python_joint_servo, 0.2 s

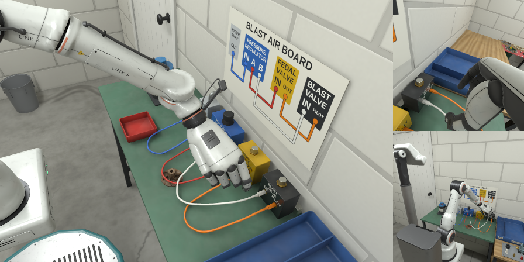R joints 9 22 106 -75 51 118, 681 -230 170, 35 -7 -93, 0 -100 7, 43, tips 22 22 175, 21 112 177, 9 62 106, -14 57 94, -31 55 85. Torso joints 513. Base. Camera 353 -635 796, 33 66 -67, 90 -44 1
arm.servo_j([0.156, 0.379, 1.847, -1.306, 0.882, 2.061])
arm.gripper.move(0.043)
arm.move_thumb(0.022, 0.022, 0.175)
arm.move_index(0.021, 0.112, 0.177)
arm.move_middle(0.009, 0.062, 0.106)
arm.move_ring(-0.014, 0.057, 0.094)
arm.move_little(-0.031, 0.055, 0.085)
torso.move(0.513)
base.move(0.000, 0.000, 0.000)

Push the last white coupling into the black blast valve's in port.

arm.servo_j([0.147, 0.291, 1.927, -1.294, 0.897, 2.042])
arm.gripper.move(0.044)
arm.move_middle(0.009, 0.062, 0.105)
arm.move_ring(-0.014, 0.057, 0.093)
arm.move_little(-0.030, 0.056, 0.084)
